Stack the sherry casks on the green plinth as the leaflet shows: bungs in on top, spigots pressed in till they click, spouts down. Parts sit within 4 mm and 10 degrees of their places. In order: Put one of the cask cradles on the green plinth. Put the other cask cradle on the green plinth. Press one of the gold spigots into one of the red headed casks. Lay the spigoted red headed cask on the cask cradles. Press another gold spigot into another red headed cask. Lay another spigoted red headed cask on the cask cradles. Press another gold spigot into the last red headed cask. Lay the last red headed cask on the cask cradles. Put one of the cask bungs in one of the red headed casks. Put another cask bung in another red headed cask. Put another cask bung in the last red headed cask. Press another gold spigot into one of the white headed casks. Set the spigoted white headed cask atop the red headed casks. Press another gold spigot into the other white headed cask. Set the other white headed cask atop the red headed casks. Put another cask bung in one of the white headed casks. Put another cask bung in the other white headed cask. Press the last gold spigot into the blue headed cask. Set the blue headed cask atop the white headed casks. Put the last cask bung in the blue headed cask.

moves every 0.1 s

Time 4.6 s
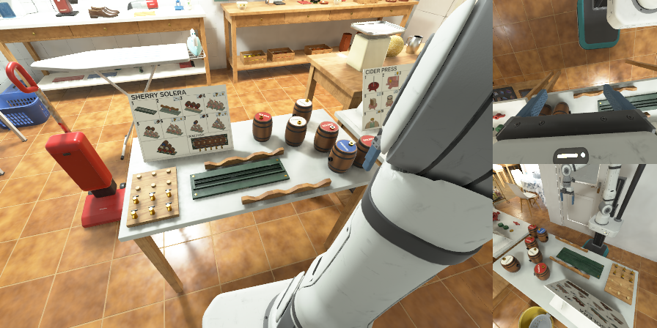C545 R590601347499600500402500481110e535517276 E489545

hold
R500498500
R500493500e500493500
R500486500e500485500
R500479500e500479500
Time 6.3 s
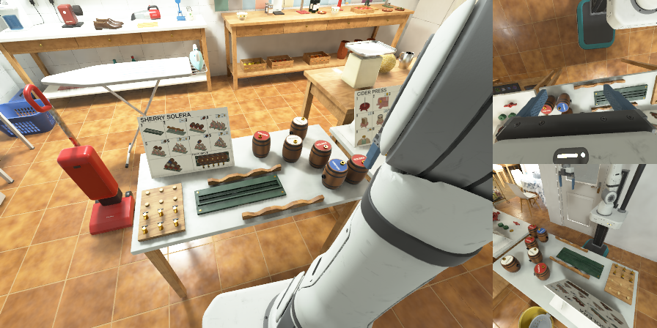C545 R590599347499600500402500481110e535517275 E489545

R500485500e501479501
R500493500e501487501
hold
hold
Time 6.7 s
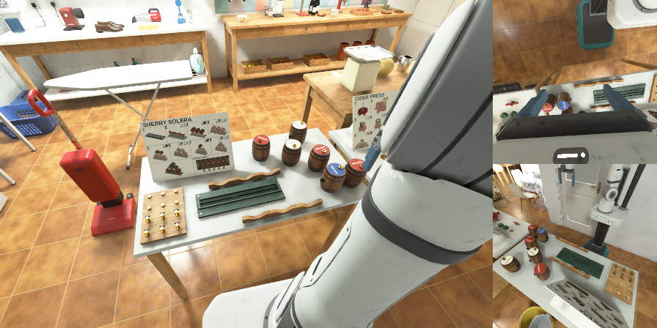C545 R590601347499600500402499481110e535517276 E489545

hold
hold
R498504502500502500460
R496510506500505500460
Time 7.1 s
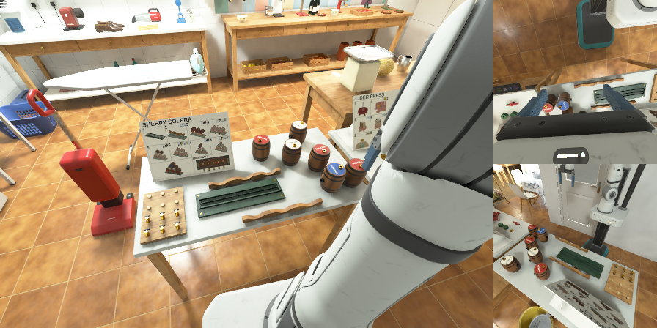C545 R590602348499600500402500483104e535517276 E489545

R493522512500511500460
R490532517500517500460
R485543522500522500460
R482549525500525500460
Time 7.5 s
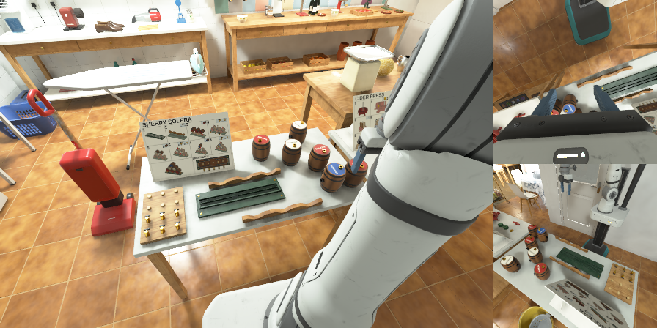C545 R585616355500600500400500508068e539518282 E489545

R481553527500527500462
R481554527501527500500
R481554527501527500500
R480553527501528500500
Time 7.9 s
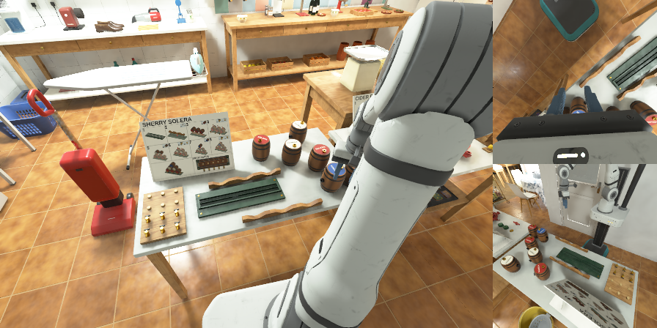C545 R577638366500600500411500545034e544521297 E489545

R480553527501528500500
R481553527501527500500
R481553527501527500500
R481553528500527500500
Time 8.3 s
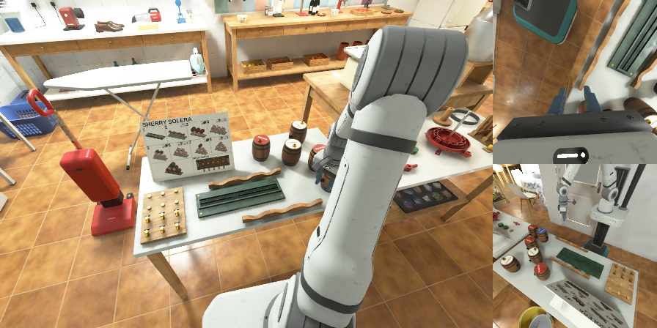C545 R570657376500600500431500572034e548530317 E489545

R481553528500528500500
R481552527501527500500
R483546523501524500500
R486538518501519500500
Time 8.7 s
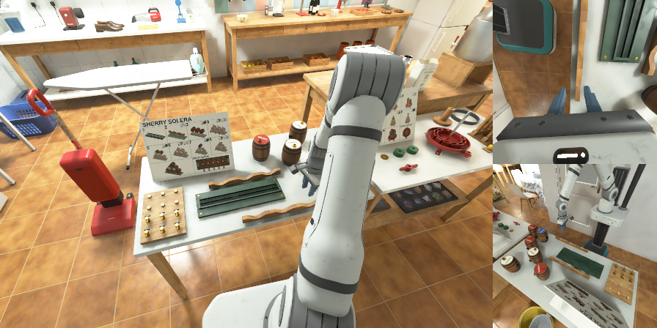C545 R562681387500600499465501594034e548543335 E489545

R491526512501513500500
R495515507501508500500
R498505504
R500501501
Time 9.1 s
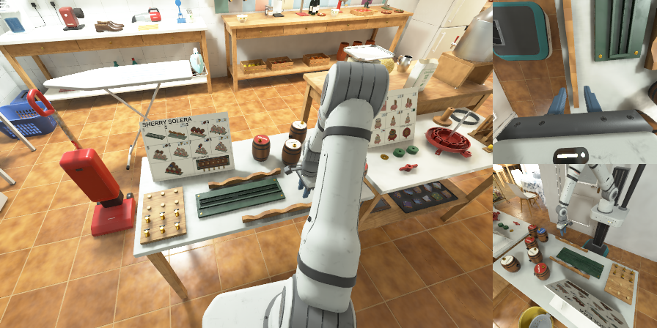C545 R560686390500600500474500597034e548548341 E489545

R500500500
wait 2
R499504499
R498511499
R496523498500501501500
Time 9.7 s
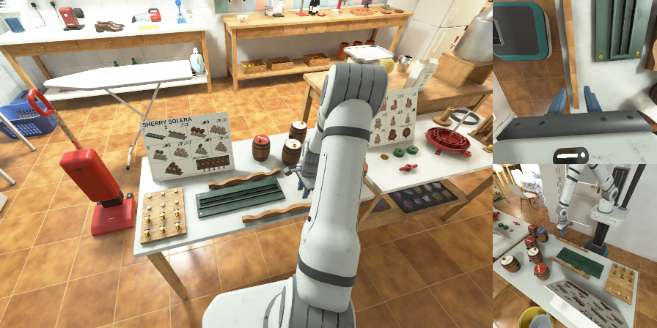C545 R559688390500600500474500597034e548549343 E489545

R494532498
R494538497
R494539497
R496533497
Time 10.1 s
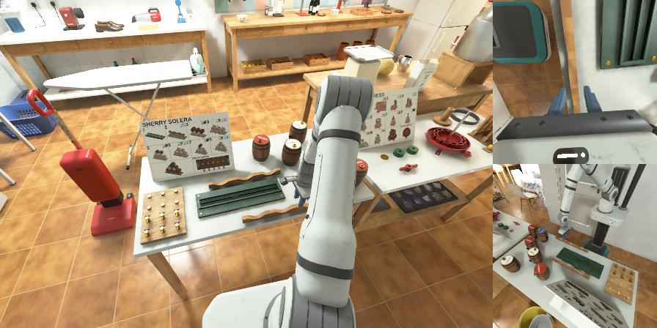C545 R557703388500600500475500597034e549559350 E489545

R498525499
R500515500
R500509500
hold
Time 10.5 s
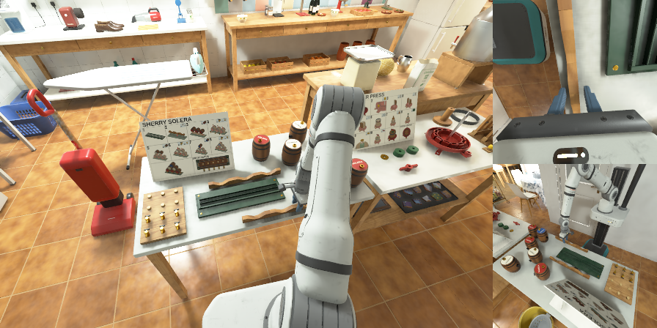C545 R557710388500600500475500597034e549565354 E489545

hold
hold
R500500500500500500466
hold
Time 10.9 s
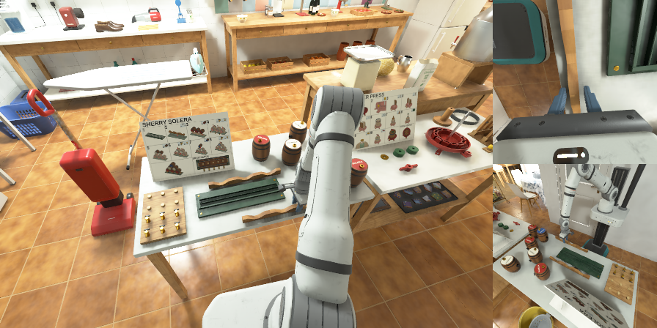C545 R557711388500600500475500597029e549565354 E489545

hold
hold
hold
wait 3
R500497500
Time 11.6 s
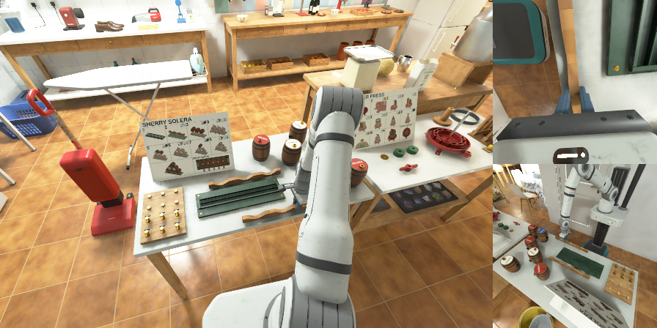C545 R557711388500600500475500597017e549565354 E489545

R499493500
R497484501
R493476502
R483469507
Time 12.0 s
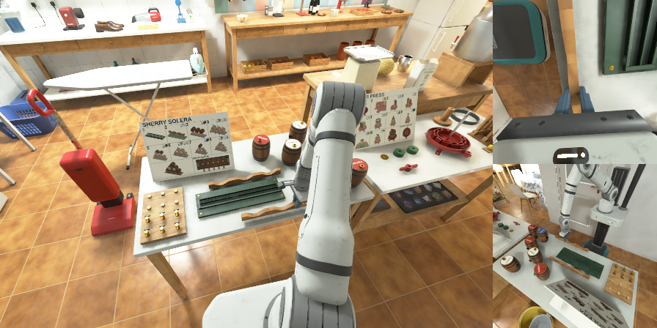C545 R555705389500600500475500597017e548561352 E489545

R471468512
R457472518
R447477522
R442480524
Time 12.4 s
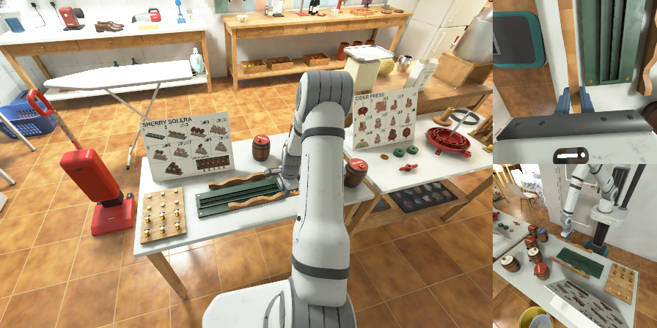C545 R540694395500600500475500597017e536554348 E489545

R442482524
R447484521500499501500
R455486518
R469490512
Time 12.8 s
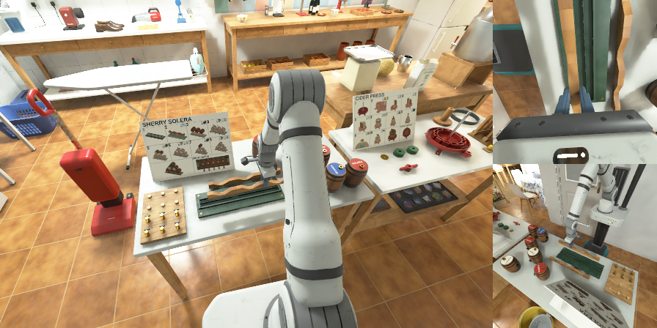C545 R518687404500600500474500597017e523554348 E489545

R481494507500500500500
R492497502
hold
hold
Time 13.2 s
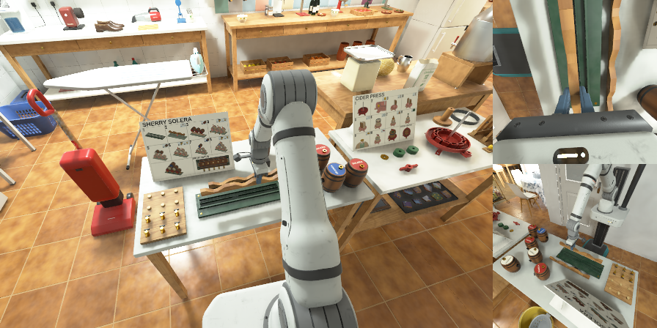C545 R513686406500600500474500597017e520554348 E489545

hold
hold
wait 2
R499503502
R497509504500500501500
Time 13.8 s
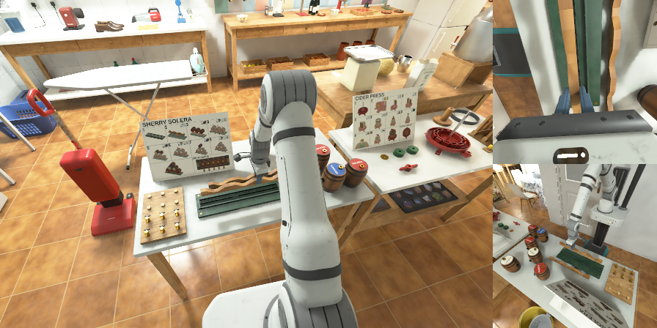C545 R513686406500600500474500597017e520554348 E489545

R493519508500500502500
R490526511500500502500
R490531512499500502500
R491532510
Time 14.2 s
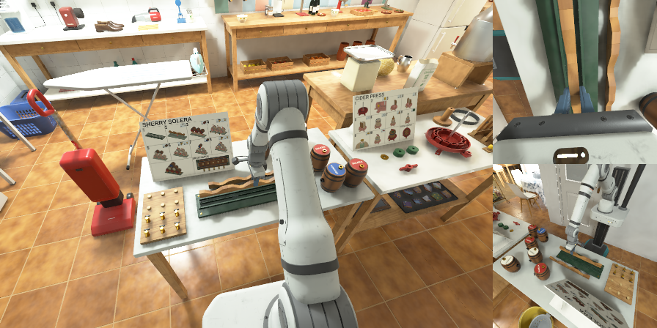C545 R510696410498600499474500597017e519563354 E489545

R494527506
R496521503
R498514501
R499510500
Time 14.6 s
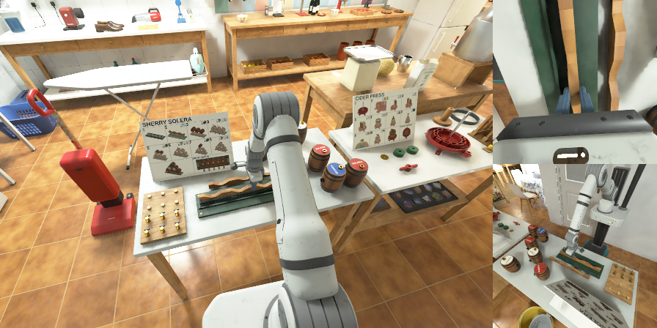C545 R508706412498600499475500597018e517571358 E489545

R500507500501499499500
R500509500
hold
R500505501500500499500
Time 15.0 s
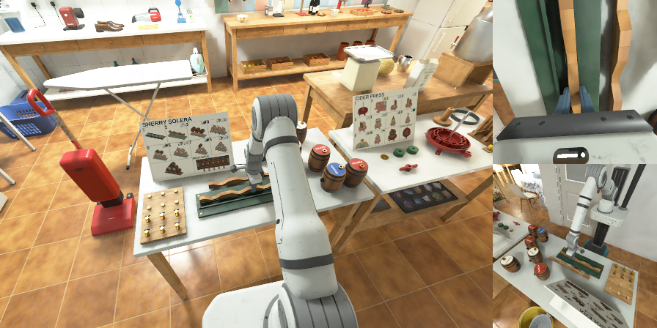C545 R508708411499600499474500597018e517572359 E489545

hold
hold
hold
R500500501500500500513
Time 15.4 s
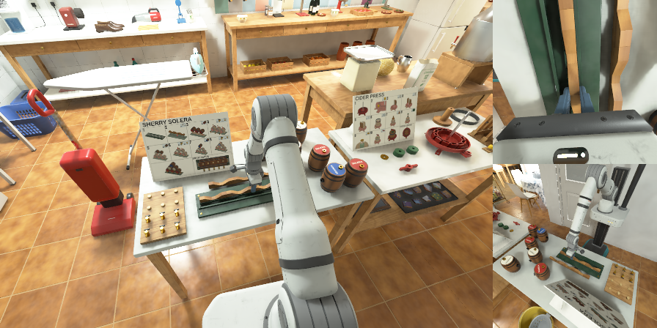C545 R508708412499600500474500597017e516573359 E489545

hold
hold
hold
hold
hold
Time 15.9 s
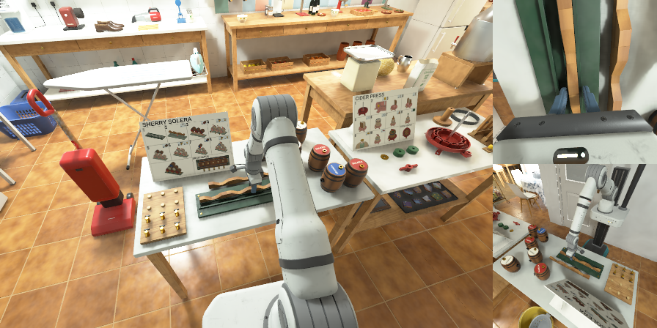C545 R508708412499600499474500597030e516573359 E489545

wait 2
R500498499
R500495500
R501488502
R502481505501500499504
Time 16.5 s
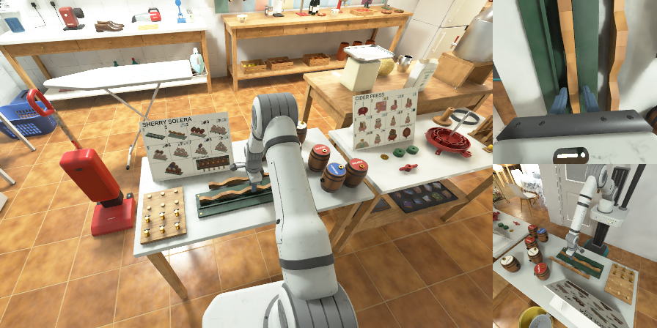C545 R508705412499600500474500597030e517571358 E489545

R505474513
R509472523500500500500
R514472536
R518475543
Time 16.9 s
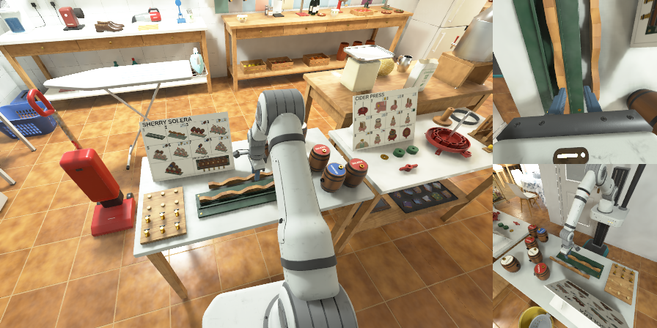C545 R512694423499600500474500597034e519568357 E489545

R518479542
R515483535500499499500
R511489524
R506493515
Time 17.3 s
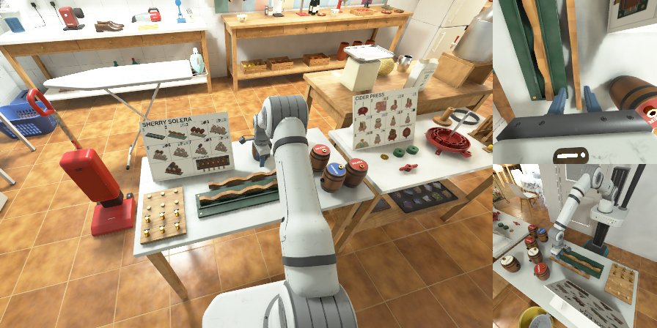C545 R518688436500600500473500596034e523574360 E489545

R503497507
hold
hold
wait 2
R499504500
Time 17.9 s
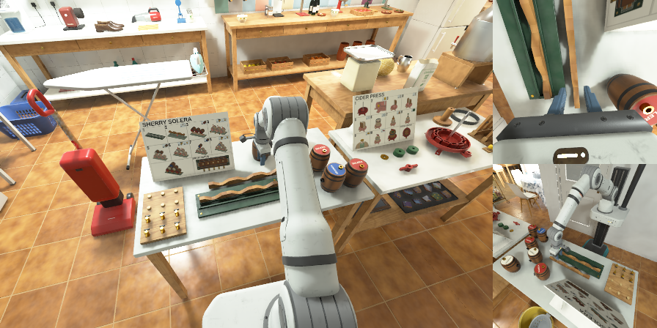C545 R518688437500600500473500596034e524575361 E489545

R498510499
R495520498
R493529498
R492534498
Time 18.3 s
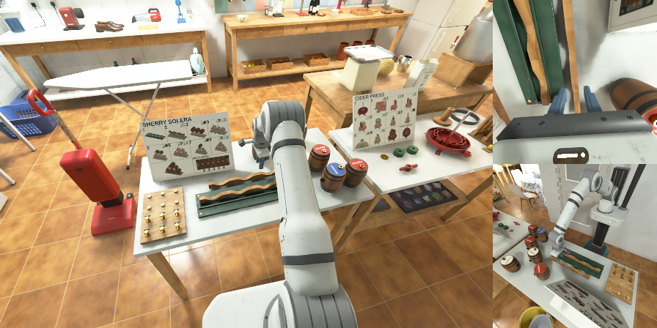C545 R517693437500600500473500596034e522579363 E489545

R493535498501500501500
R495529498
R498522499
R499513500
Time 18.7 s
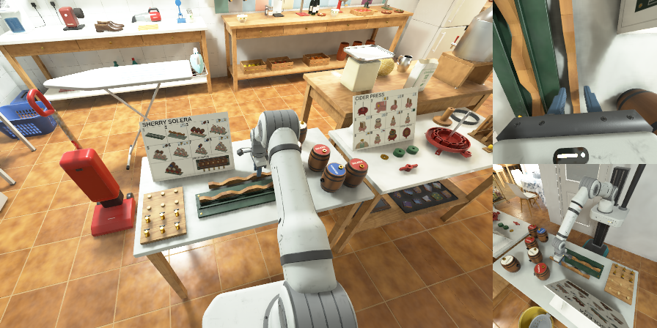C545 R514707436499600501473499596034e521587365 E489545

R500507500
R500503499
hold
hold
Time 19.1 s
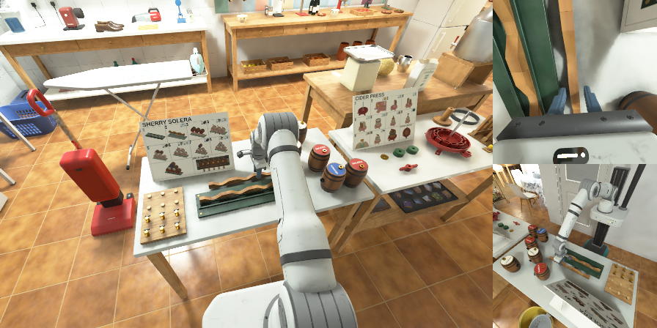C545 R514709436499600501473499596034e521588366 E489545

R500499500500500500466
hold
hold
hold
hold
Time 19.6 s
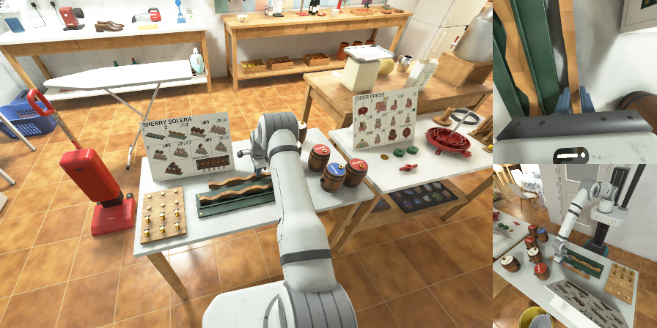C545 R514709436499600501473499596018e521588366 E489545

hold
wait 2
R500498500
R500494500
R500485498
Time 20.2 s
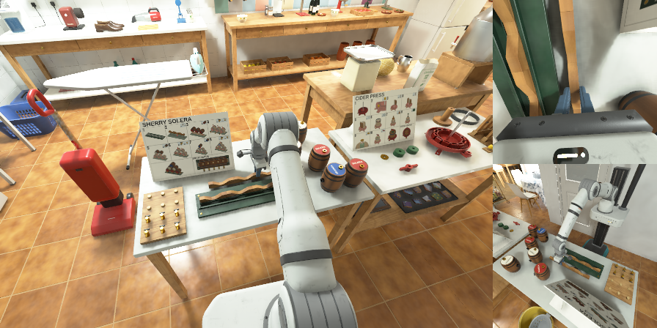C545 R514708436499600501473499596017e521588365 E489545

R500476494
R500469484
R499467472
R498470458499501500500
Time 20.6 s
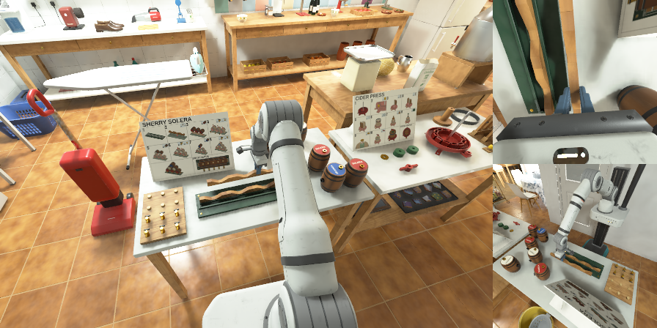C545 R514698430499600501473499596017e521575361 E489545

R498475448
R499480447
R499484453
R499489467
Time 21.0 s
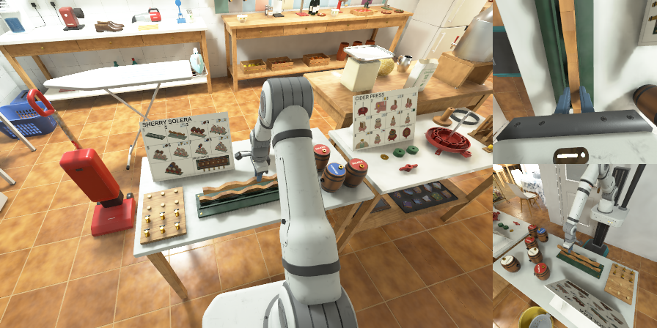C545 R514689410500600501474499597017e521558351 E489545

R499494481
R500498492
hold
hold
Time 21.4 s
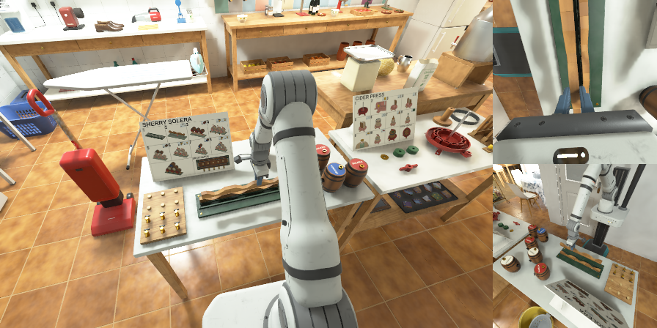C545 R513687405500600500474500597017e521554348 E489545

hold
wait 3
R498503501
R495507501500500501500
R492515502
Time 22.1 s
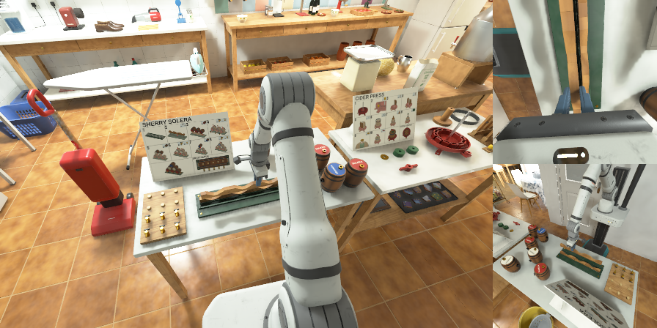C545 R513689405499600500474500597017e520556349 E489545

R491521503499501502500
R492525503
R494525503499500502500
R497522500
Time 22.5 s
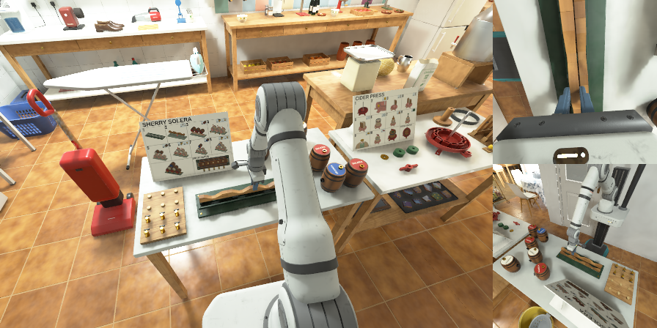C545 R509700406497600498475501597017e518563354 E489545

R499517500
R500511500501500499500
R499507500
R499504499501500498500
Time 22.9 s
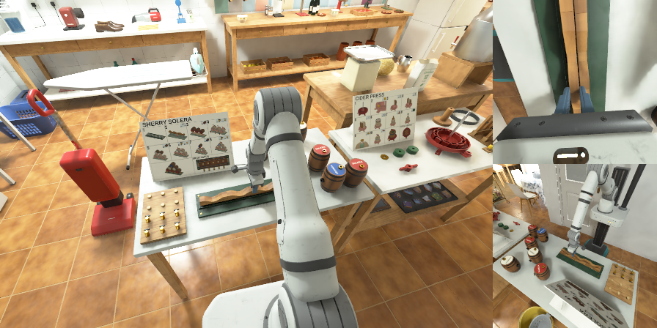C545 R509704407499600499475500597017e518567356 E489545

hold
hold
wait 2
R500500499
R500496499
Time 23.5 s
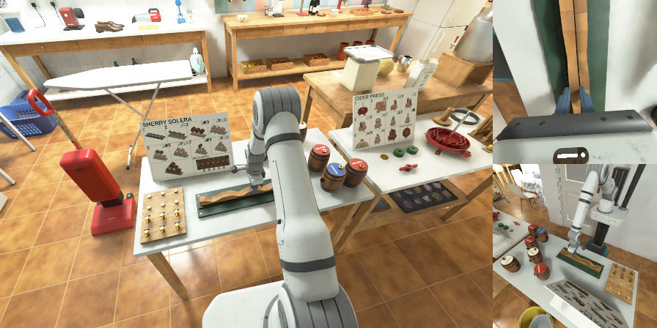C545 R509704407500600500475500597017e517567356 E489545

R502486499
R504474499
R507466498
R509466496500500500500
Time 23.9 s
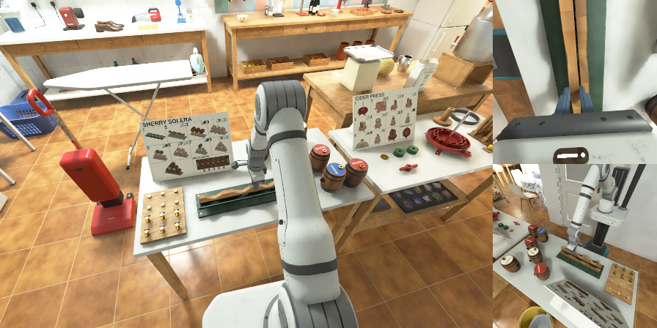C545 R510697406500600500475500597017e519560352 E489545

R508473497
R506482497
R503492498500500500500
hold
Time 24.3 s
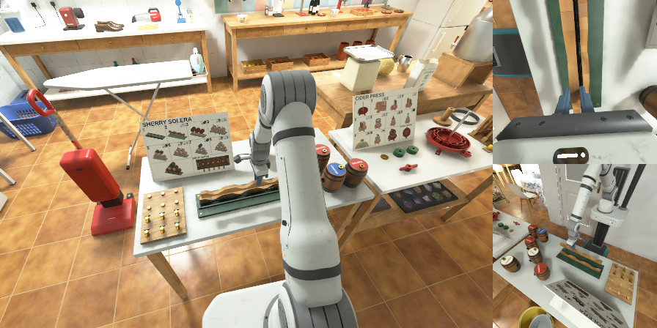C545 R513687405500600500475500597017e520554348 E489545

hold
hold
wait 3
R499503501
R497508502
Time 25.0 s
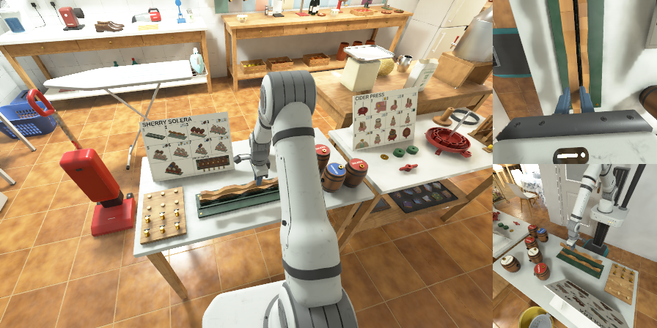C545 R513688405500600500475500597017e520555348 E489545

R494515503499499501500
R492521503499499502500
R493526502
R494526502500500502500
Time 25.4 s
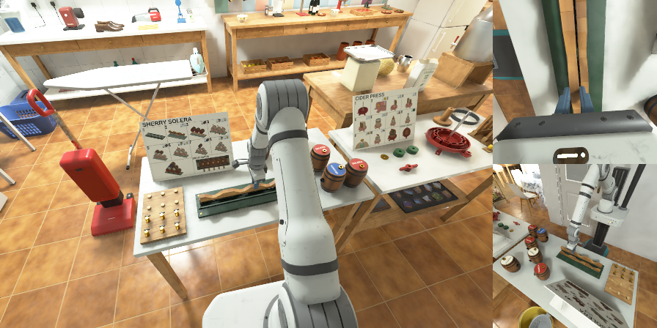C545 R510697406498600499474501597017e519561352 E489545

R496522501500500501500
R499517500500500500500
R500511500500500499500
R500507499500500499500
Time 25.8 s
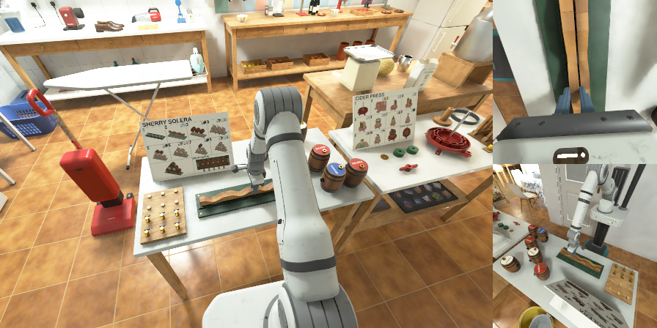C545 R509703406498600499474501597017e518566356 E489545

R499504500501500499500
R500503500501500499500
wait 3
R500501500500500500510
R500501500500500500506
